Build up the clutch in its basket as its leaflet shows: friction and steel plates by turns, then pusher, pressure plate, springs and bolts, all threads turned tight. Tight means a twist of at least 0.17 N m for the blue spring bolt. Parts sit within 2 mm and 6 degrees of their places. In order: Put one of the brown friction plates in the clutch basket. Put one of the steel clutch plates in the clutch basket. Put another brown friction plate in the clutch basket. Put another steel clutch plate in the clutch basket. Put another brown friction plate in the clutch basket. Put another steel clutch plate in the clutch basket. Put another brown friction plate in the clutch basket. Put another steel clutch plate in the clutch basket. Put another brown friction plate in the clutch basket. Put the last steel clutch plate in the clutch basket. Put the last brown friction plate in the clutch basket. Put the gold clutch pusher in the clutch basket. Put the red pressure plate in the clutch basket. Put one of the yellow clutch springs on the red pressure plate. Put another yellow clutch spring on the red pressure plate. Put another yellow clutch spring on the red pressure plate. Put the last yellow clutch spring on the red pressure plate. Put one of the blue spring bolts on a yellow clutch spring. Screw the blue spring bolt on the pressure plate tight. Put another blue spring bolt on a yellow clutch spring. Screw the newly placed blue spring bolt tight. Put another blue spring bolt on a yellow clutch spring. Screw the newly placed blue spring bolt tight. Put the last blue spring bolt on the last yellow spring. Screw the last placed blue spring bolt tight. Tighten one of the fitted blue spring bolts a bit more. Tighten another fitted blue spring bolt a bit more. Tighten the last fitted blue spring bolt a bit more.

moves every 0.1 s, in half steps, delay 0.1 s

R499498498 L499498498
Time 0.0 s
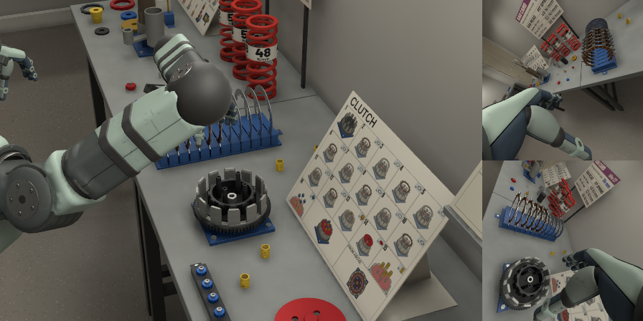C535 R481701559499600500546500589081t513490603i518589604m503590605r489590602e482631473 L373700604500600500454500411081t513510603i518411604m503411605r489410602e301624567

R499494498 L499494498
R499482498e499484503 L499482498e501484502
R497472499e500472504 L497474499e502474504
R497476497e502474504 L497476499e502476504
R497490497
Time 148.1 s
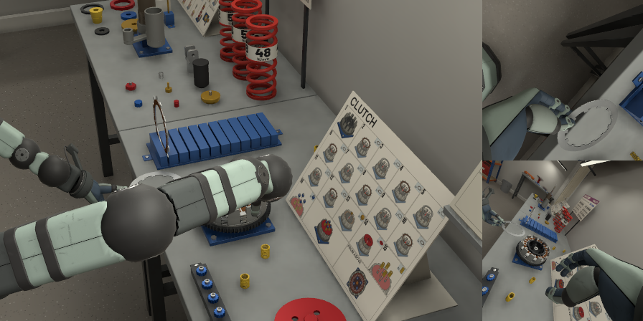C535 R503703505487597522519480596030t513518604i520560605m505561605r492534556e466641415 L430766592594512533511401504000t513467605i521455606m505455606r492466556e335692584

Lt505465479i495516491m499515490r500500497
hold
Li496517491r500500498
Lr500500498
Lr500500498
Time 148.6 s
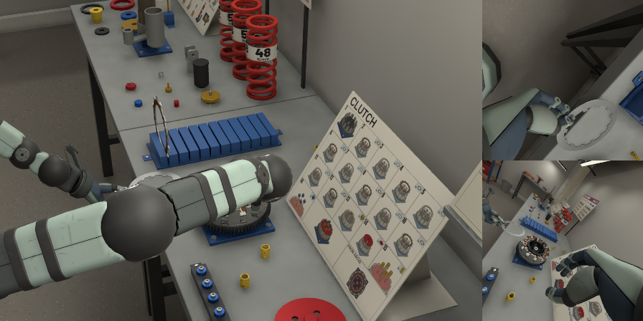C535 R503703505487597523519480596030t513518604i520560605m505561605r492534556e466641415 L431766592594512533511401504000t513464604i521456605m505456605r492466552e335692584

hold
Lr500500498
hold
hold
Lr500499498
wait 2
L497492499501508502500
L498482501501516502500r500499499
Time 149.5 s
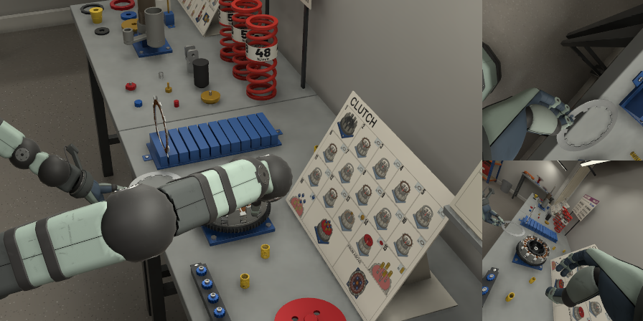C535 R503703505487597522519480596030t513518604i520560605m505561605r492534556e466641415 L430766592594512532511401504000t513464604i521456605m505456605r492465548e335692584

L499470503501524502500
L499464503502532504500
L501462502502534504500
L501462502502534504500
L498462496503536503500
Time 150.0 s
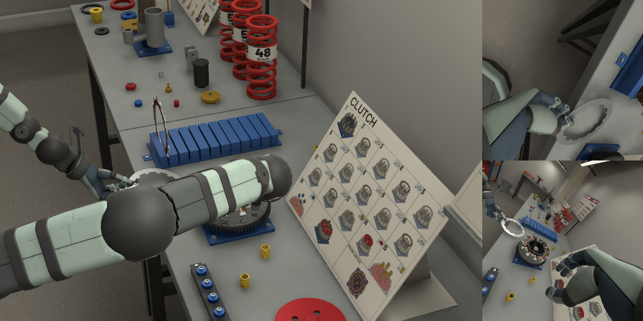C535 R503704505487597522519480596030t513518604i520560605m505561605r492534556e466641415 L431758592599515506515401499000t513464604i521456605m505456605r492464547e342674590

L495462489503536501500
L491460474501536502500
L490458461502534504500
L499454452503534503500
L510454452503536503500
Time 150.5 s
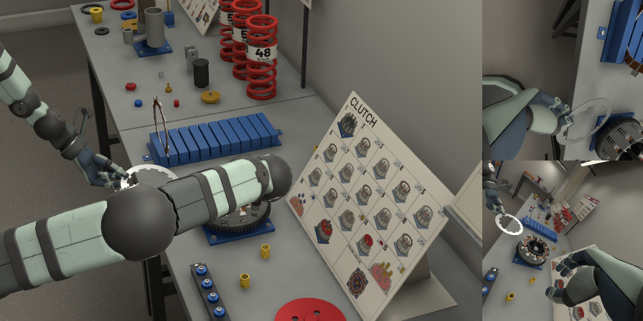C535 R503703505487597522519480596030t513518604i520560605m505561605r492534556e466641414 L429748585595518473517402492000t513464604i521456605m505456605r492464547e353654590

L517458460502536504500
L522464464502534504500
L525464467502534504500
L531460467502536504500
L535460465502536504500
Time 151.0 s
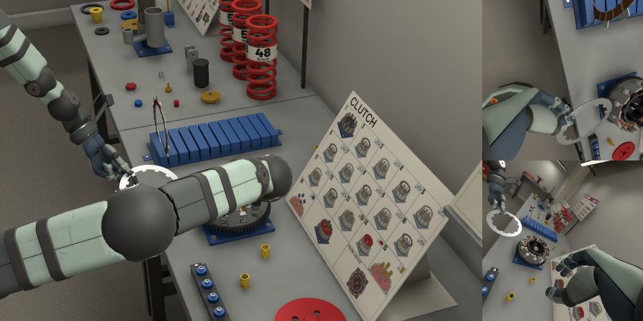C535 R503704505487597522519480596030t513518604i520560605m505561605r492534556e466641414 L435736573578522441516403483000t513464604i521456605m505456605r492464547e363640587

L537460464502534504500
L541460469501534502500
L544462470501536502500
L547464473502536504500
L549466477502534504500
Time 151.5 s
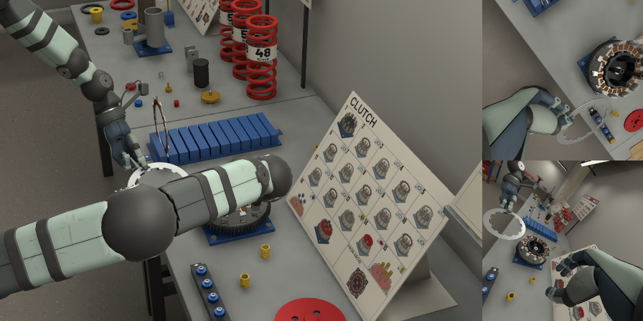C535 R503703505487597522519480596030t513518604i520560605m505561605r492534556e466641414 L445727565555525421512403478000t513464604i521456605m505456605r492464547e374635583

L552468480502534504500
L550470480501532502500
L543474484501528502500
L530482489503520501500
L515490494502510499500
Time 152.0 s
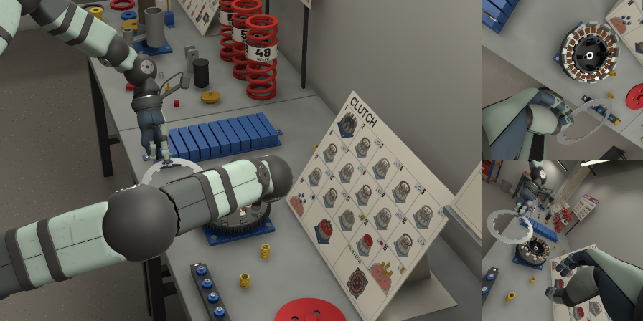C535 R503704505487597522519480596030t513518604i520560605m505561605r492534556e466641414 L458720560529528408508404473000t513464604i521456605m505456605r492464547e390634577

L503494497
hold
Li495518491r500499500
hold
hold
